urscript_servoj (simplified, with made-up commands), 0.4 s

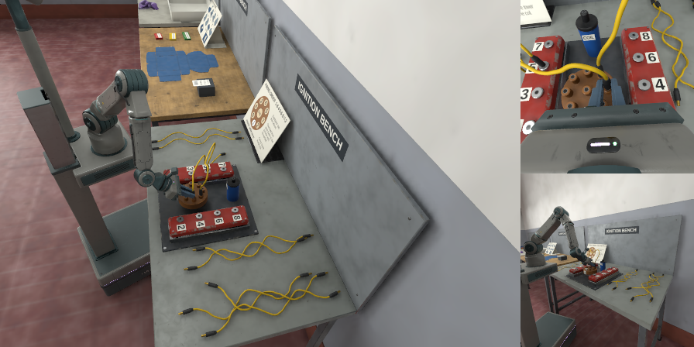R joints 64 40 -25 124 102 59 29, 251 -470 136, 72 -27 -64, -35 -94 0, 13. Torso joints 564. Base. Camera -128 -1338 1210, 47 53 -71, 80 -59 9
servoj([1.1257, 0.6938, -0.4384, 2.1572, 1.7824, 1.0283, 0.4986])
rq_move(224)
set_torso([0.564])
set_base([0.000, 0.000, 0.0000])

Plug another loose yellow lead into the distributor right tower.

servoj([1.1202, 0.7230, -0.4332, 2.1499, 1.7983, 1.0138, 0.4858])
rq_move(255)
set_base([0.000, 0.000, 0.0003])
